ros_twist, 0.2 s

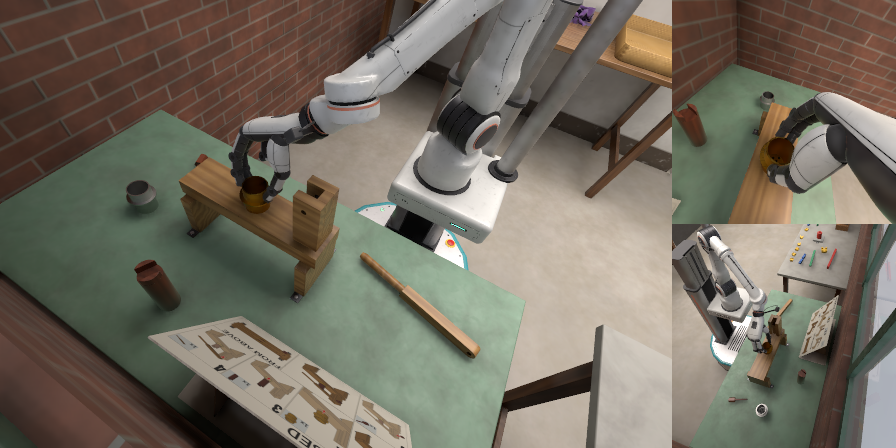R 483 -329 219, 31 -7 -95, -14 -99 3, 48, tips 22 31 176, 34 100 178, 9 100 177, -15 61 80, -31 60 72. Base. Camera 850 11 757, -56 -22 -80, -49 86 11

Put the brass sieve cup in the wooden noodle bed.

twist: {linear: {x: 0.002, y: 0.004, z: -0.025}, angular: {x: 0.00, y: 0.00, z: 0.00}}
gripper: {position: 0.033}
thumb: {thumb_x: 0.000, thumb_y: 0.000, thumb_z: 0.000}
index: {index_x: 0.000, index_y: 0.000, index_z: 0.000}
middle: {middle_x: 0.000, middle_y: 0.000, middle_z: 0.000}
ring: {ring_x: 0.000, ring_y: 0.000, ring_z: 0.000}
little: {little_x: 0.000, little_y: 0.000, little_z: 0.000}
cmd_vel: {linear: {x: 0.000, y: 0.000}, angular: {z: 0.00}}
